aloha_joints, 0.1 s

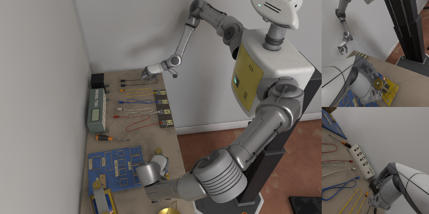R joints 31 89 -88 110 -52 -43 121, 522 -460 133, 48 -24 -84, 86 31 41, 22, tips 14 24 134, 17 77 135, 7 47 80, -11 43 71. L joints 82 58 -127 92 -17 42 55, 509 204 120, -2 -4 -100, 43 90 -5, 39, tips 14 -23 134, 25 -78 136, 7 -79 135, -11 -43 71. Torso joints 916. Base. Camera 591 752 1109, -10 -70 -71, -99 14 0
[1.437, 1.005, -2.215, 1.598, -0.299, 0.728, 0.959, 0.38, 0.014, -0.023, 0.134, 0.025, -0.078, 0.136, 0.007, -0.079, 0.135, -0.011, -0.043, 0.071, 0.544, 1.548, -1.542, 1.918, -0.909, -0.752, 2.108, 0.21, 0.014, 0.024, 0.134, 0.017, 0.077, 0.135, 0.007, 0.047, 0.080, -0.011, 0.043, 0.071, 0.916, 0.000, 0.000, 0.000]

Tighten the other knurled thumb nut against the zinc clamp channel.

[1.470, 1.028, -2.220, 1.629, -0.306, 0.731, 0.987, 0.38, 0.014, -0.023, 0.134, 0.025, -0.078, 0.135, 0.007, -0.079, 0.135, -0.011, -0.044, 0.071, 0.544, 1.548, -1.542, 1.918, -0.909, -0.752, 2.108, 0.21, 0.014, 0.024, 0.134, 0.017, 0.077, 0.135, 0.007, 0.047, 0.080, -0.011, 0.043, 0.071, 0.916, 0.000, 0.000, 0.000]
